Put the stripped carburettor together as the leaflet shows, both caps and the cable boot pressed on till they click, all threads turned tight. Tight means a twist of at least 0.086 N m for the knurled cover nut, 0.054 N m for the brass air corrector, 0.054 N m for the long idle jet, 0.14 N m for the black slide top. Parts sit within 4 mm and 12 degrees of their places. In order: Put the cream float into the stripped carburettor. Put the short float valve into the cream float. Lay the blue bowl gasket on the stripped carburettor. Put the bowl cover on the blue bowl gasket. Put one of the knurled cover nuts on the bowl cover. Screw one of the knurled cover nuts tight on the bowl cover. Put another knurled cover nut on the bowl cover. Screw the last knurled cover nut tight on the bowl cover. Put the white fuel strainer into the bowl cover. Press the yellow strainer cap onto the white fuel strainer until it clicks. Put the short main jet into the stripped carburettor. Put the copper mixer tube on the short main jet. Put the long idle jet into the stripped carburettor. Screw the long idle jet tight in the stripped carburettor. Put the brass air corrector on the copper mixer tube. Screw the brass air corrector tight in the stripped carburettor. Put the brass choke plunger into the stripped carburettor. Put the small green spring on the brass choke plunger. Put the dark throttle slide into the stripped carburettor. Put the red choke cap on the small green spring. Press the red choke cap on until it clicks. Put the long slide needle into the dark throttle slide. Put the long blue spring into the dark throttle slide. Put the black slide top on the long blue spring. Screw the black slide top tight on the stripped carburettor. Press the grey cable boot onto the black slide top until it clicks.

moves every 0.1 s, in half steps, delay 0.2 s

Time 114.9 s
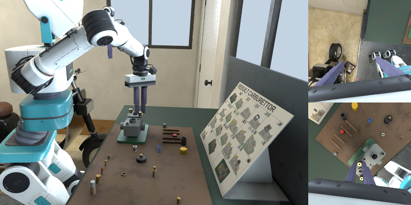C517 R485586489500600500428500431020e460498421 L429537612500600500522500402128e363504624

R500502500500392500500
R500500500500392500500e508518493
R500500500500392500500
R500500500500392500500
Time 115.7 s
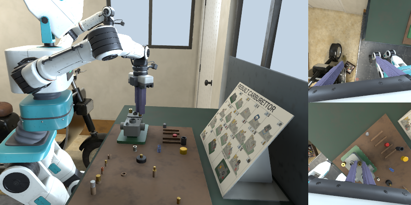C517 R485586488500600500576500435020e464508417 L429537612500600500522500402128e363504624

R500500500500392500500
R500500500500392500500
R500500500500392500500e504512499
R500500500500392500500
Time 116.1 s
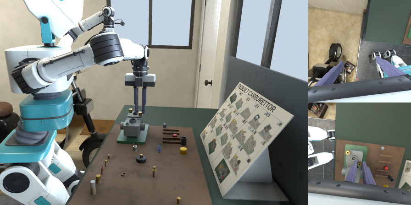C517 R485586489500600500599500513020e465513416 L429537612500600500522500402128e363504624

R500500500500392500500
R500502500500392500500
R500500500500392500500e503508501
R500500500500392500500
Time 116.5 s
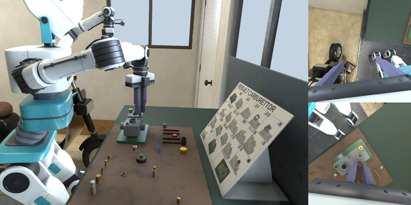C517 R485586489500600500557500582020e466516416 L429537612500600500522500402128e363504624

R500500500500392500500
R500500500500392500500
R500500500499392498500
R500502500499400498500e503508501
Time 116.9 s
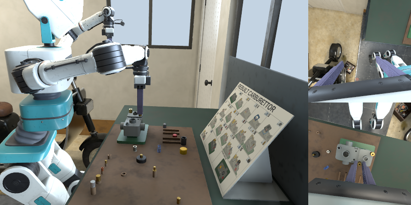C517 R485586489500600500477500597020e467519415 L429537612500600500522500402128e363504624

R500500500500438500500
R500500500
R500500500500498500500
R500500500500500500480
